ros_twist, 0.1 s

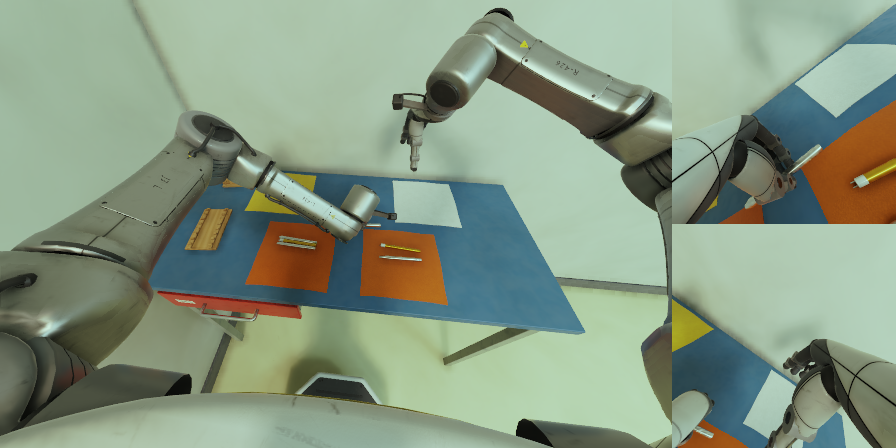R 670 -127 465, 0 0 -100, 100 0 0, 104, tips 9 -10 133, 25 112 135, 6 113 135, -11 113 131. L 636 -31 197, -1 -1 -100, -100 2 1, 6, tips 17 -39 134, 25 -61 135, 7 -61 135, -12 -59 131. Base. Head 6 50. Camera 134 7 795, 63 7 -77, 11 -99 0

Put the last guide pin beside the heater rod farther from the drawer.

right_twist: {linear: {x: 0.000, y: -0.004, z: 0.000}, angular: {x: 0.00, y: 0.00, z: 0.00}}
right_gripper: {position: 0.104}
right_thumb: {thumb_x: 0.000, thumb_y: 0.000, thumb_z: 0.000}
right_index: {index_x: 0.000, index_y: 0.000, index_z: 0.000}
right_middle: {middle_x: 0.000, middle_y: 0.000, middle_z: 0.000}
right_ring: {ring_x: 0.000, ring_y: 0.000, ring_z: 0.000}
left_twist: {linear: {x: -0.014, y: -0.179, z: -0.001}, angular: {x: -0.01, y: 0.07, z: -0.12}}
left_gripper: {position: 0.000}
left_thumb: {thumb_x: 0.000, thumb_y: 0.000, thumb_z: 0.000}
left_index: {index_x: 0.000, index_y: 0.000, index_z: 0.000}
left_middle: {middle_x: 0.000, middle_y: 0.000, middle_z: 0.000}
left_ring: {ring_x: 0.000, ring_y: 0.000, ring_z: 0.000}
cmd_vel: {linear: {x: 0.000, y: 0.000}, angular: {z: 0.00}}
head: {pan: 0.00, tilt: 0.00}
